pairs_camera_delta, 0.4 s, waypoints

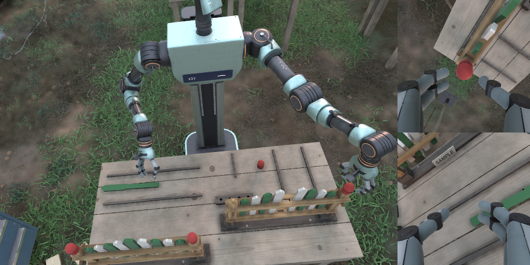R -246 208 1314, 5 96 27, -87 -9 49, 46, tips 0 -32 145, 12 31 146, -12 31 146. L 569 183 980, 14 62 78, -54 -61 58, 48, tips 0 33 145, 12 -32 146, -12 -32 146. Base. Camera 1323, -8 -56 -82

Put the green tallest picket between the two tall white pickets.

R: position x=-101 y=+45 z=+30 rotation rx=+21.8 ry=+18.2 rz=+15.0 grip=-1 thumb thumb_x=+0 thumb_y=+0 thumb_z=+0 index index_x=+0 index_y=+0 index_z=+0 middle middle_x=+0 middle_y=+0 middle_z=+0 | L: position x=-9 y=+2 z=-15 rotation rx=-8.8 ry=+10.0 rz=-2.0 grip=-1 thumb thumb_x=+0 thumb_y=+0 thumb_z=+0 index index_x=+0 index_y=-1 index_z=+0 middle middle_x=+0 middle_y=+0 middle_z=+0 | base forward=+0 left=-1 turn_left=+0.0
